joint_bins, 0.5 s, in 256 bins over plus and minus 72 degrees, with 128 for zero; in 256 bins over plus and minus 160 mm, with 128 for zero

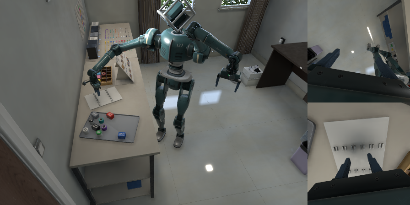R joints 56 60 -71 55 -97 72 17, 474 -541 879, 0 0 -100, -39 -92 0, 51. L joints 140 -10 110 108 44 71 99, 313 474 1217, 0 0 -100, 0 -100 0, 110. Torso joints 501. Base. Camera 1388 534 1984, -64 -35 -68, -48 88 0

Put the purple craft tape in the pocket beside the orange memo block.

128 128 128 129 128 128 128 118 128 128 128 128 128 128 128 255 128 172 157 147
